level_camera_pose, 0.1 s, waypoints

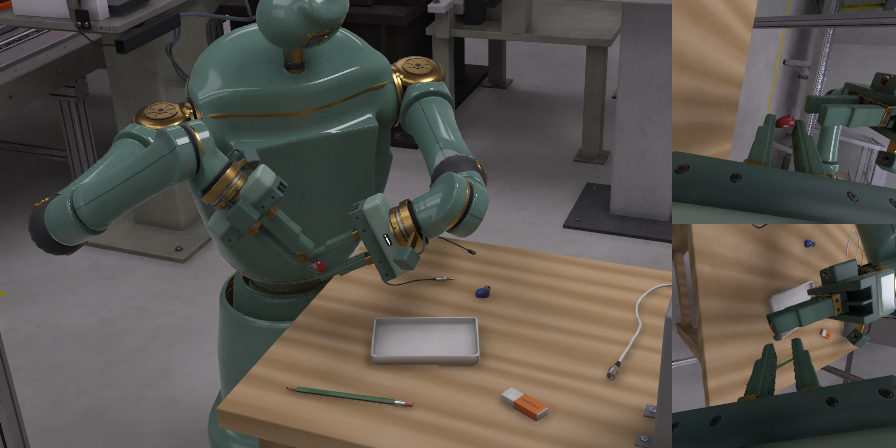R -98 668 1237, 68 72 -13, 72 -69 -4, 19. L -66 700 1255, -91 41 6, -40 -90 20, 21. Camera 813, -3 45 89, 100 7 0
R476667559568572487572431496019 L483675564409541506460410520021

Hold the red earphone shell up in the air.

R477670559 L484675564409542507460411521017
